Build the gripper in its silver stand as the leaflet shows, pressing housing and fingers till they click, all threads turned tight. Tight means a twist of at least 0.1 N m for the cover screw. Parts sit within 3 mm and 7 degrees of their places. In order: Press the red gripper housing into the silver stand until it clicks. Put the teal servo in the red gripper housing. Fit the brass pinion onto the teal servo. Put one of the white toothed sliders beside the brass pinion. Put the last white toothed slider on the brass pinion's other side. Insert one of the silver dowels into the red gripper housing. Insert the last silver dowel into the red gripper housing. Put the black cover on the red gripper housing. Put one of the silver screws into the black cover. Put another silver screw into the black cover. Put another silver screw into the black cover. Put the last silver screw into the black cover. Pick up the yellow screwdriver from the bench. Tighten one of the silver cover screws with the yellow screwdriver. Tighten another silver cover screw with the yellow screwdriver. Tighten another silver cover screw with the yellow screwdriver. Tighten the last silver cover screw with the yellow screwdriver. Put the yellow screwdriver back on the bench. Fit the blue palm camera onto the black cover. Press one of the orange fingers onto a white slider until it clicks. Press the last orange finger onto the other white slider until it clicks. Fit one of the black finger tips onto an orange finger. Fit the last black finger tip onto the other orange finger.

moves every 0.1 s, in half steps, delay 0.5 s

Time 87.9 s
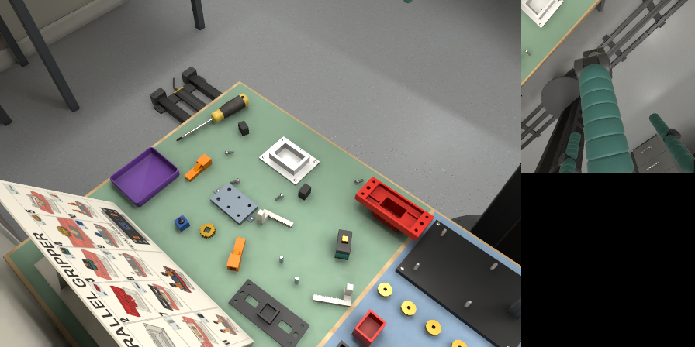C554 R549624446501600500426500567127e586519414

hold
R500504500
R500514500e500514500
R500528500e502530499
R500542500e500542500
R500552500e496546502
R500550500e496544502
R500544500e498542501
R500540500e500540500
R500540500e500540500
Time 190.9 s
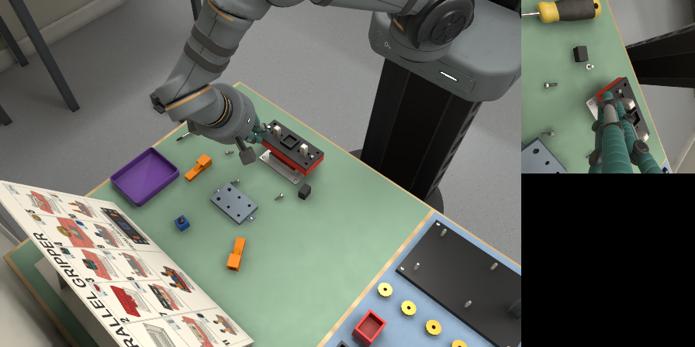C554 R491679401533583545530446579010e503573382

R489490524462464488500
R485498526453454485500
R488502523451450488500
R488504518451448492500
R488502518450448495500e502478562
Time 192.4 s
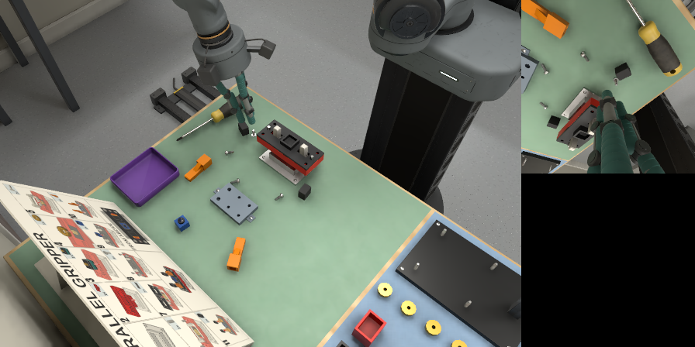C554 R485678413523597489438523575014e501558415

R500500500
hold
R502500499500502500500
R510504498500516500500
R519512498500530500500
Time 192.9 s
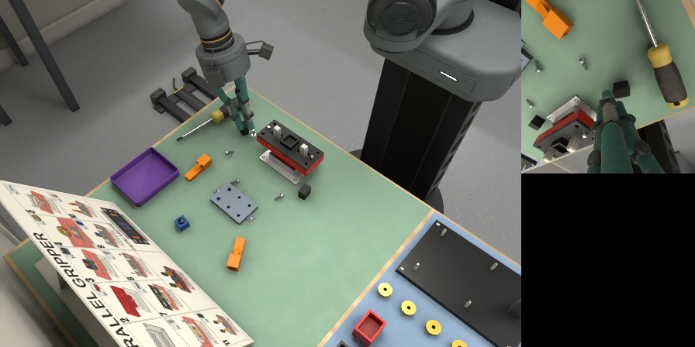C554 R483687415522596482427528563014e495565423

R523524499500534500500
R520532500500532500500
R511530500500520500500
R504520500
R500510500
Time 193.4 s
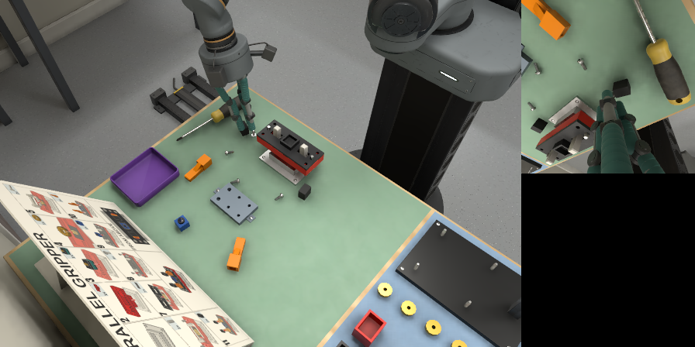C554 R485688415520596480432528568014e496564423

hold
R500500500
R500500500500500500486
hold
hold
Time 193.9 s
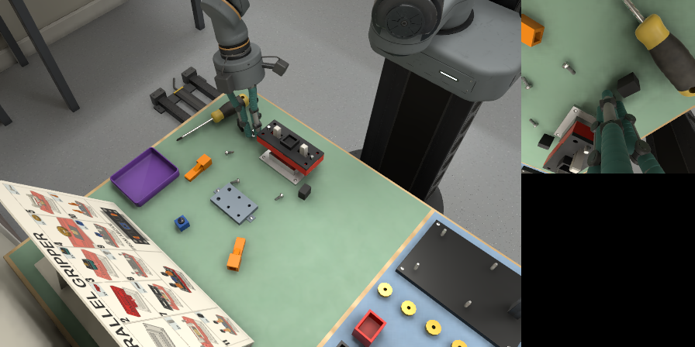C554 R488694415516596477446528579014e496568426

hold
hold
hold
hold
hold
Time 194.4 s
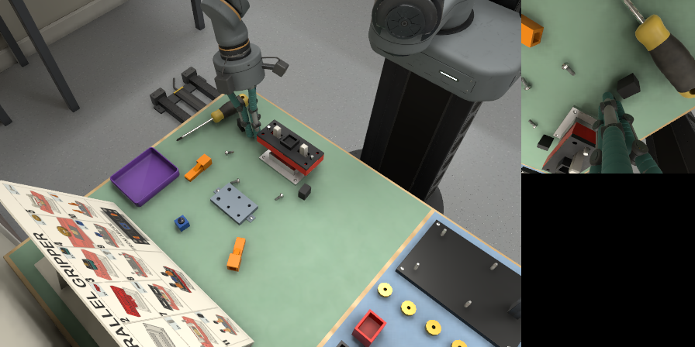C554 R488695415516596477446528579007e496569426

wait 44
R500484500
R496466500500498500500
R471456497500494500500
R440458493500488500500
R413480489499476498500
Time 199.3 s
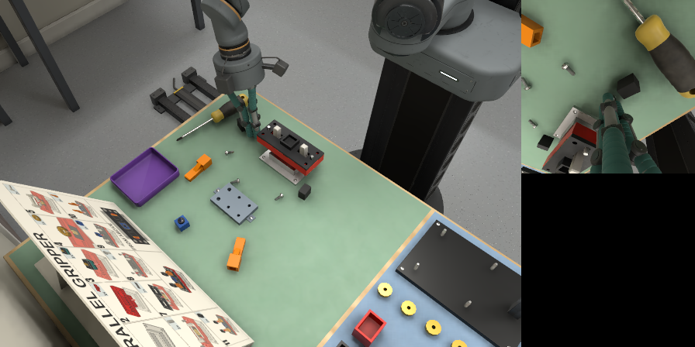C554 R488695415516596477446528579005e496569426

R402506489499466498500
R409522491498470501500
R429526491497480503500
R458522494
R484520498499498503500
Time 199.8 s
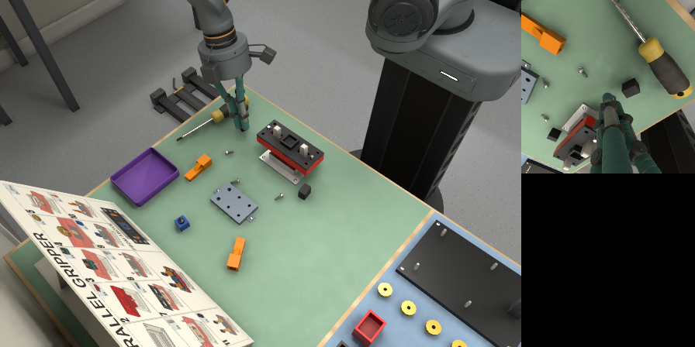C554 R479685414517596479441527576005e497564424

R496516500
R500516500
R500514500
R500514500
R500508500
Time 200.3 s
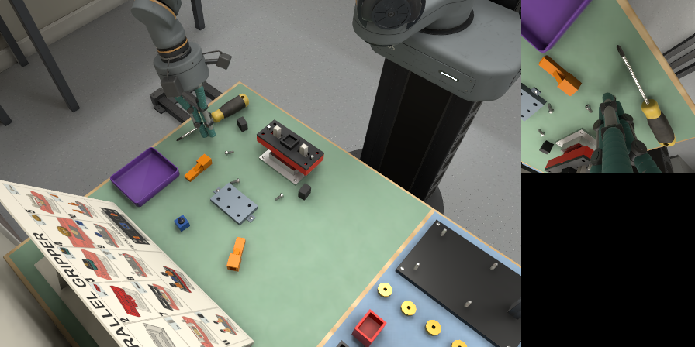C554 R461691412522596481428528563005e484575422

hold
hold
R500500500500500500510
R500500500500500500509
hold
